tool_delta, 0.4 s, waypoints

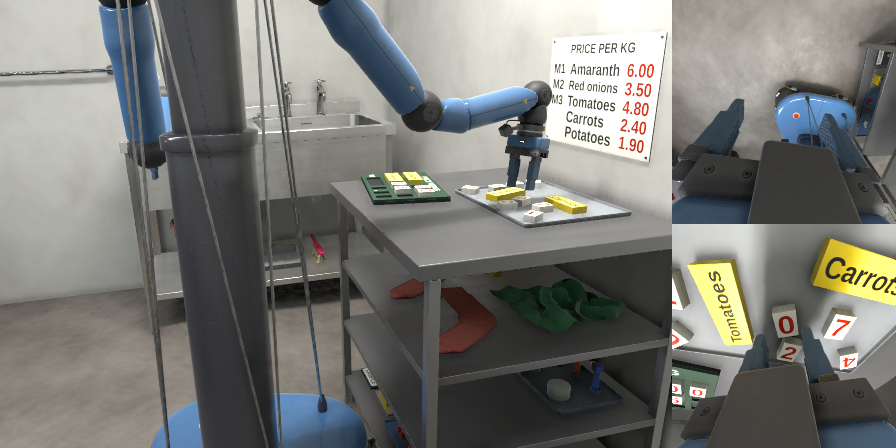R 467 338 1378, -14 99 -10, 64 1 -77, 42. L -506 333 1620, 0 100 0, 100 0 -5, 94. Base. Camera 1216, -1 30 95, 100 3 0

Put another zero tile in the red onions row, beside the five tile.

R501504501499500501500 L500500500 B500500500
